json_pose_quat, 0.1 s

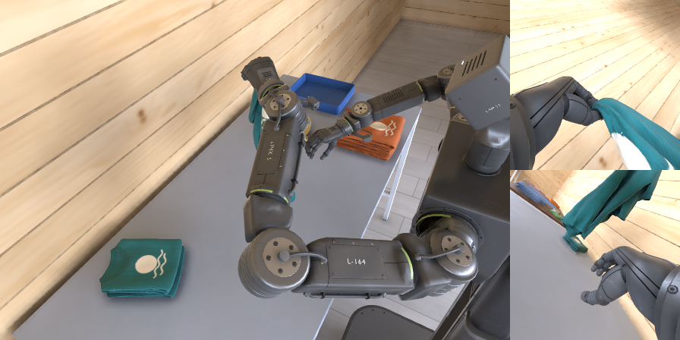R 474 -222 161, 29 41 -87, 50 71 50, 40, tips 12 13 105, 18 65 105, 3 66 105, -11 66 103, -23 68 92. L 553 -1 550, 63 -53 -57, -44 37 -82, 1, tips 13 -31 105, 17 -45 106, 4 -43 106, -10 -39 103, -23 -40 92. Base. Camera 143 669 981, 40 -61 -68, -86 -51 -5
{"right": {"position": [0.474, -0.222, 0.161], "rotation": [0.077, 0.292, 0.921, 0.248], "gripper": 0.040, "thumb": [0.012, 0.013, 0.105], "index": [0.018, 0.065, 0.105], "middle": [0.003, 0.066, 0.105], "ring": [-0.011, 0.066, 0.103], "little": [-0.023, 0.068, 0.092]}, "left": {"position": [0.553, -0.001, 0.550], "rotation": [0.195, -0.373, 0.805, -0.418], "gripper": 0.001, "thumb": [0.013, -0.031, 0.105], "index": [0.017, -0.045, 0.106], "middle": [0.004, -0.043, 0.106], "ring": [-0.010, -0.039, 0.103], "little": [-0.023, -0.040, 0.092]}, "base": [0.000, 0.000, 0.000]}

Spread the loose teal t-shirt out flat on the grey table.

{"right": {"position": [0.473, -0.220, 0.162], "rotation": [0.078, 0.292, 0.921, 0.246], "ring": [-0.011, 0.065, 0.103]}, "left": {"position": [0.552, 0.002, 0.551], "rotation": [0.195, -0.373, 0.804, -0.419], "gripper": 0.000, "thumb": [0.018, -0.066, 0.087], "index": [0.016, -0.023, 0.096], "middle": [0.004, -0.032, 0.100], "ring": [-0.010, -0.039, 0.102]}, "base": [0.008, -0.033, 0.000]}
